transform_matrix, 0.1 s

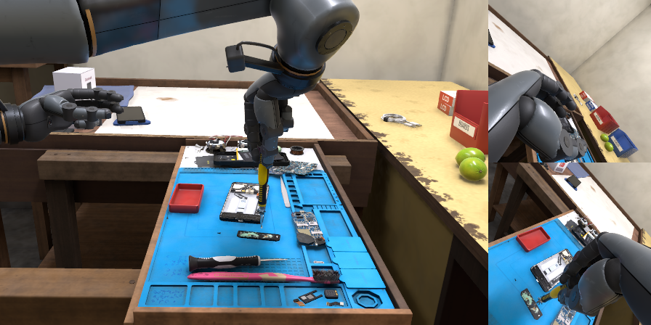R 726 -209 136, 3 1 -100, 12 99 2, 4, tips 16 34 123, 24 56 125, 6 54 124, -14 43 56. L 549 23 159, 89 -45 -2, -45 -89 -5, 43, tips 17 -17 124, 26 -76 125, 6 -76 125, -13 -40 67. Camera 451 -746 353, 39 85 -36, 91 -40 3
right matrix: -0.992 0.120 0.032 0.726 0.121 0.993 0.014 -0.209 -0.030 0.018 -0.999 0.136; gripper: 0.004; thumb: 0.016 0.034 0.123; index: 0.024 0.056 0.125; middle: 0.006 0.054 0.124; ring: -0.014 0.043 0.056
left matrix: 0.000 -0.454 0.891 0.549 -0.052 -0.890 -0.454 0.023 0.999 -0.046 -0.024 0.159; gripper: 0.043; thumb: 0.017 -0.017 0.124; index: 0.026 -0.076 0.125; middle: 0.006 -0.076 0.125; ring: -0.013 -0.040 0.067

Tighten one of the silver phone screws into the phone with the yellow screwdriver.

right matrix: -0.992 0.120 0.033 0.726 0.121 0.993 0.014 -0.209 -0.031 0.018 -0.999 0.140; gripper: 0.000; thumb: 0.016 0.042 0.121; index: 0.024 0.052 0.123; middle: 0.006 0.049 0.122; ring: -0.013 0.043 0.056
left ring: -0.013 -0.040 0.066
